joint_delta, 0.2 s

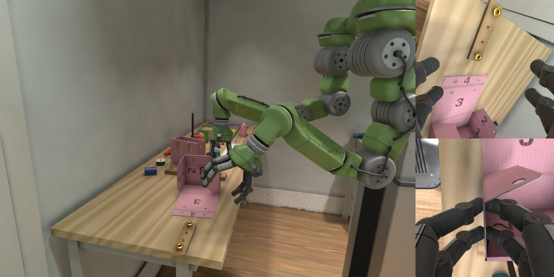R joints -18 -9 70 46 52 -137 68, 501 -58 128, 0 1 -100, 100 3 0, 0, tips 18 -6 145, 18 5 146, -18 5 145, -18 -6 145. L joints 14 -31 39 115 42 -108 -137, 464 260 162, 57 0 -82, 77 35 54, 97, tips 19 57 147, 18 -57 147, -18 -57 147, -18 57 147. Torso joints 779. Base. Camera 403 958 487, 14 -96 -25, -99 -15 2

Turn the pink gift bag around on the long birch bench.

R516500491513512481402500t500528481i500459467m500460469r500539470 L500500500500500500500501t500500501i500500500m500501500r500500500 B500500500
